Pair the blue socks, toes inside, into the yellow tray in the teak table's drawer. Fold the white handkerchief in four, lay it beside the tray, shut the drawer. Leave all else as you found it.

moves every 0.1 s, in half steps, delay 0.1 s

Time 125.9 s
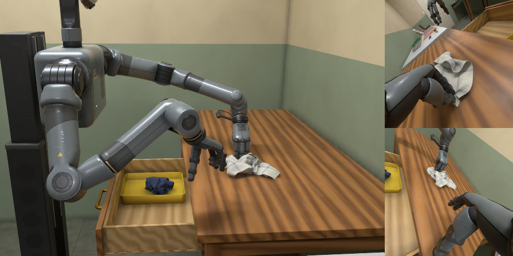C516 R511610513502600502573498568096t517487622i529606623m506607624r487541567e419604477 L547635615500600498492502600000t516464625i524451624m506452625r487459566e469557659

Lt501491498m500502499
Lt503480493i499508497m500508496r500500498
Lt504470486i499514494m500513492r500500497
Lt505466483i499518492m500515491
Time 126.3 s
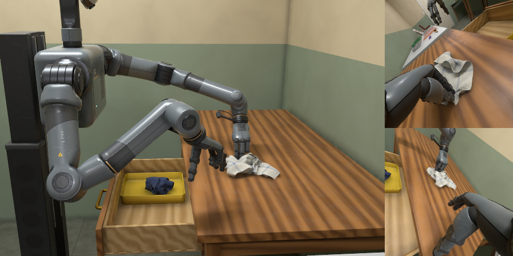C516 R511610513502600502573498568096t517487622i529606623m506607624r487541567e418604477 L547636615500600498492502600000t516458624i524450625m506454624r487459565e469557659

Lm500513491r500500497
Lr500500497
hold
Lr500500497
hold
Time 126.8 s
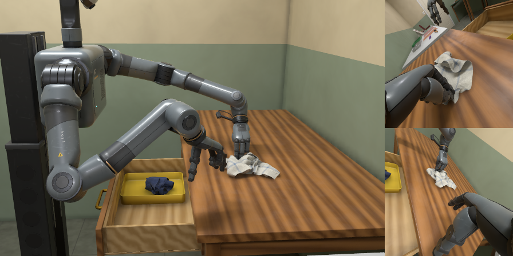C516 R511610513502600502573498568096t517487622i529606623m506607624r487541567e418604477 L547636615500600498492502600000t516457624i524450625m506455623r487459560e469557659

Lr500499497
hold
Lr500499498
Lr500499498
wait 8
L500484500
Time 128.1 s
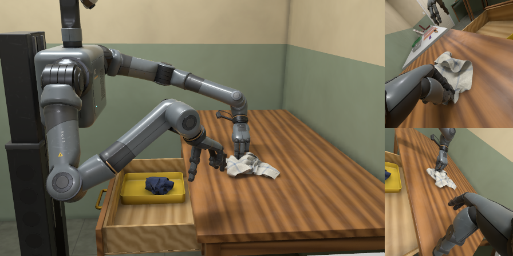C516 R511610513502600502573498568096t517487622i529606623m506607624r487541567e419604477 L547636615500600498492502600000t516457624i524450625m506455623r486457556e469557659

L500464500
L500454502
L498458500
L498474500
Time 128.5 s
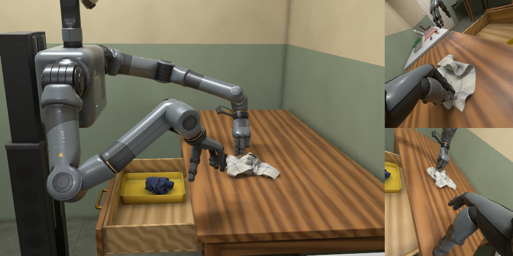C516 R511610513502600502573498568096t517487622i529606623m506607624r487541567e419604477 L547628615500600498492502600000t516457624i524450625m506455623r486457556e468553662

L500492500
Lt501501500i500499500m500494501r500501503
Lr500502506
Lr500502507
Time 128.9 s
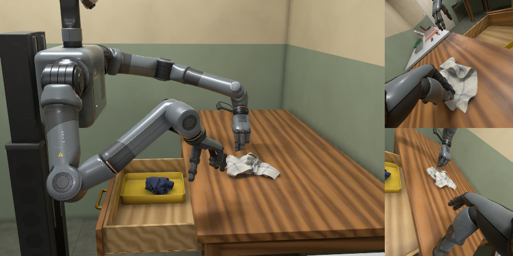C516 R511610513502600502573498568096t517487622i529606623m506607624r487541567e419604477 L547626615500600498492502600000t516458624i524449625m506453624r487458558e468553662

Lt500497499i500502499m500498501r500501506
Lt500493497i500504498m500501499r500499499
Lt500496498i500502499m500499500r500500497
Lt500499499i500501499r500500498
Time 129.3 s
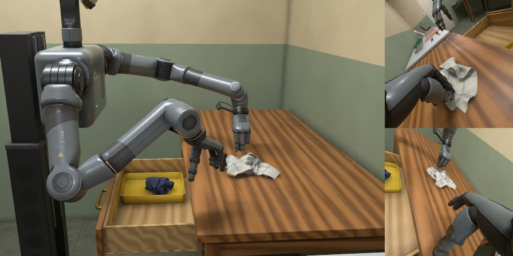C516 R511610513502600502573498568096t517487622i529606623m506607624r487541567e419604477 L547626615500600498492502600000t516458623i524448625m506450624r487459562e468553662

Lt500497499i500502499r500500501
Lt500498499i500501499
Lt500507500i501493501m500491501r500500502
L500502500t500520501i502482501m500478502r500501504
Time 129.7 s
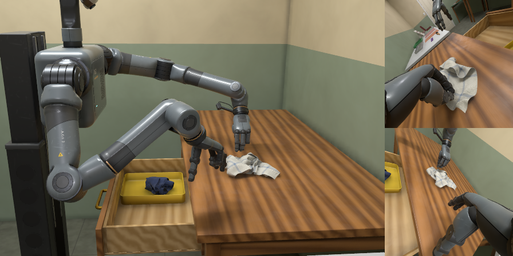C516 R511610513502600502573498568096t517487622i529606623m506607624r487541567e419604477 L547626615500600498492502600000t516458623i524446625m506448624r487459562e468553662

L500504500t500524501i502475500m500474502r500501504
Lt500522500m500480500
L500502502
L498502502t500506499
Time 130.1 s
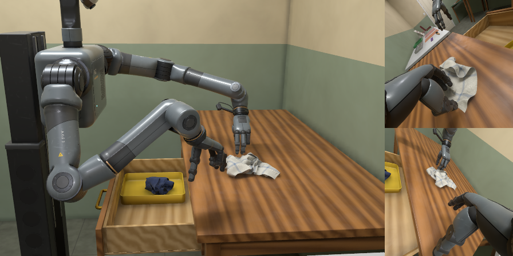C516 R511610513502600502573498568096t517487622i529606623m506607624r487541567e419604477 L547627615500600498492502600044t516483624i526422625m506423625r487460566e468553662

L498504500t501501500i500499500
L500504500
Li500501500
L500502500
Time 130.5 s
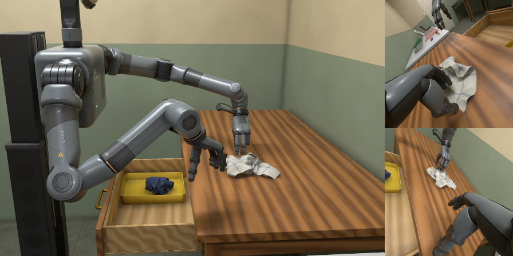C516 R511610513502600502573498568096t517487622i529606623m506607624r487541567e419604477 L547628615500600498492502600047t517485624i526421625m506422625r487460566e468554662

hold
L500502500
L500502500
hold
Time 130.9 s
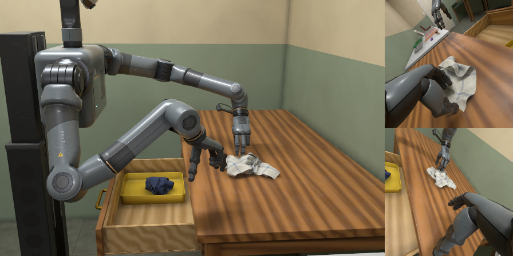C516 R511610513502600502573498568096t517487622i529606623m506607624r487541567e419604477 L547628615500600498492502600046t517484624i526422625m506422625r487460566e468554662

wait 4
L498498500
Le502490502
hold
hold
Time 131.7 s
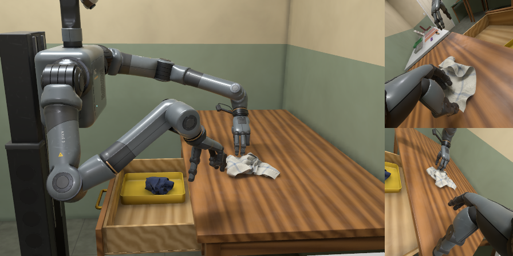C516 R511610513502600502573498568096t517487622i529606623m506607624r487541567e419604477 L547628615500600498492502600046t517484624i526422625m506422625r487460566e468553662

L500500500
L500504500
L502520496
L504532494
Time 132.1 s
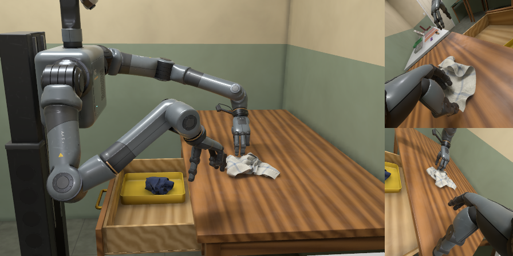C516 R511610513502600502573498568096t517487622i529606623m506607624r487541567e419604477 L547630615500600498492502600046t517484624i526422625m506422625r487460566e468554661

L502538494
L502532496
L500518496
hold
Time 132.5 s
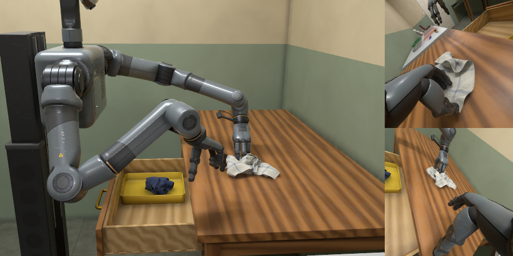C516 R511610513502600502573498568096t517487622i529606623m506607624r487541567e419604477 L548636614500600498492502600046t518485624i526422625m506422625r487460566e469557658

L500506500t499500500
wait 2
L500504498t499496500i500504500m500504500
L500504496t499495500i500505500m500505500
L500504494m500505500
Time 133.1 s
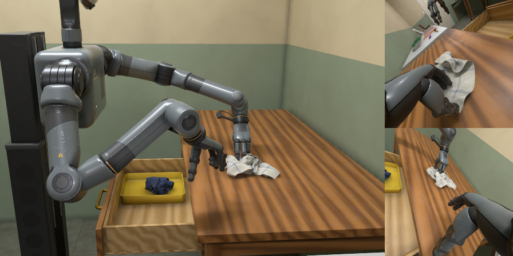C516 R511610513502600502573498568096t517487622i529606623m506607624r487541567e419604477 L548636614500600499492501600045t517485624i526424625m506423625r487460566e469557658

L500504492t500495500i500505500m500505500
L501504490t500495500i500505500m500505500
L500504492i500505500m500505500
L500504492t500495500i500505500m500505500
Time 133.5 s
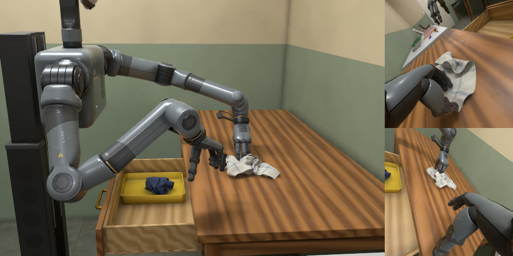C516 R511610513502600502573498568096t517487622i529606623m506607624r487541567e419604477 L548636612500600499492501600036t516482624i526430625m506430625r487460566e470558657

L500504492t500494500i500505500m500505500
L498504492i500505500m500505500
L498504492t501493500i500505500m500505500
L500504492t501493500i500505500m500505500
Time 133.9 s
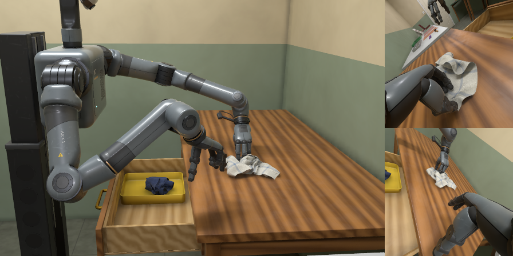C516 R511610513502600502573498568096t517487622i529606623m506607624r487541567e419604477 L548636611500600499492501600027t516479624i525436625m506436625r487460566e470558656

L500504492t501492500i500505500m500505500
L498504492t500492500i499505500m500505500
L498506492t500492499i499505500m500505500
L498506492t500492499i499506500m500506500
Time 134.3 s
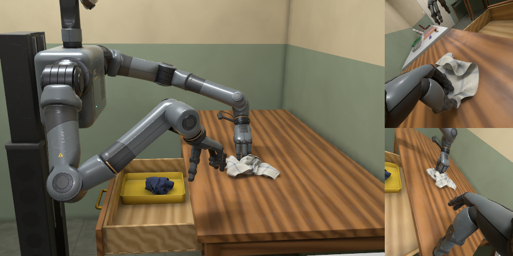C516 R511610513502600502573498568096t517487622i529606623m506607624r487541567e419604477 L549635610500600499492501600016t516474624i525442625m506441625r487460566e470558656

L498506492t500491499i499506500m500506500
Li499506500m500506500
L500504496t501494500i499506499m500506500
Lt501494500m500505500
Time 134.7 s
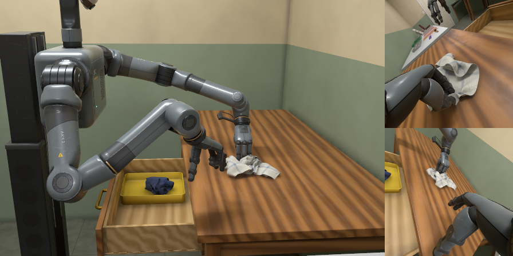C516 R511610513502600502573498568096t517487622i529606623m506607624r487541567e419604477 L549636609500600499492501600003t516467624i524448625m506448625r487460566e471558655

Lt501493500i500504499
Lt500491499m500503499
Lt500489499
Lt501487496i500505498m500505497
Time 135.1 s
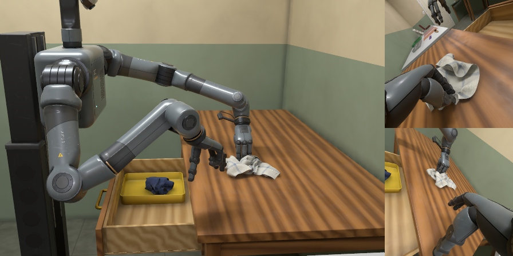C516 R511610513502600502573498568096t517487622i529606623m506607624r487541567e419604477 L549635609500600498492502600000t516466625i524450625m506451626r487460566e471558655

Lt503475491i499511495m500511494r500499498
Lt505464484i499517492m500516490r500500497
Lt505462482i499517492m500516490
Lr500500497
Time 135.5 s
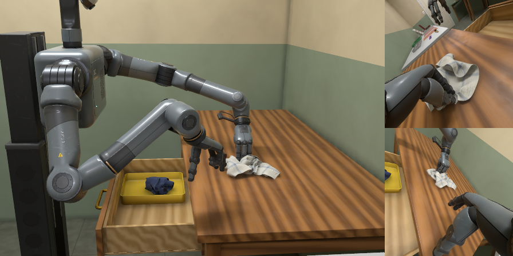C516 R511610513502600502573498568096t517487622i529606623m506607624r487541567e419604477 L549635609500600498492502600000t515465625i524452624m506453625r487460564e471558655

Lr500500497
Lt506463483
L498502500r500500497
L498496500
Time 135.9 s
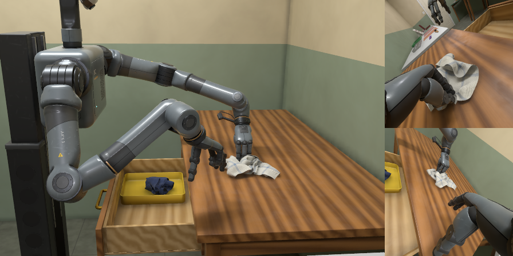C516 R511610513502600502573498568096t517487622i529606623m506607624r487541567e419604477 L549635609500600498492502600000t515464625i524452624m506452625r487460561e471558655

L500488500r500499497
L500480500
L498472500r500499498
L498468500e499478512
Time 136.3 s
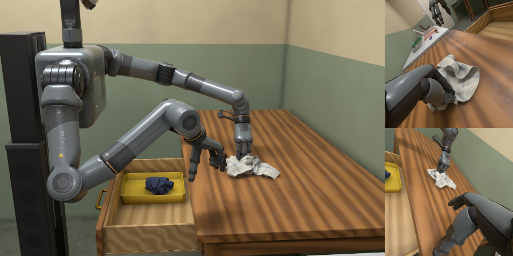C516 R511610513502600502573498568096t517487622i529606623m506607624r487541567e419604477 L549633608500600498492502600000t515463625i524452624m506452625r487459558e470557657

R500500502 L500464502r500499499
L500462502r500499499
L500470502r500499499
L500486500
